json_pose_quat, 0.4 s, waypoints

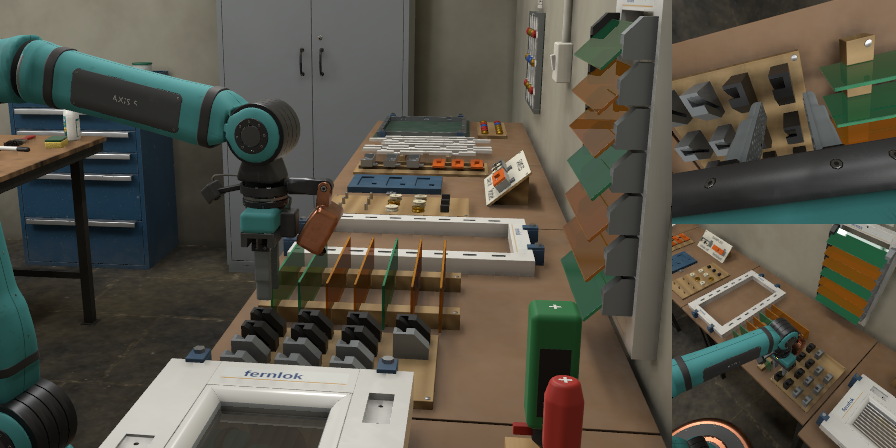R 467 -197 86, 0 0 -100, 30 96 0, 38. Base. Camera 393 -1343 483, 14 96 -26, 99 -15 -1
{"arm": {"position": [0.467, -0.197, 0.086], "rotation": [0.001, -0.149, -0.989, -0.001], "gripper": 0.038}, "base": [0.000, 0.000, 0.000]}

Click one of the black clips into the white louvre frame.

{"arm": {"position": [0.467, -0.197, 0.035]}}
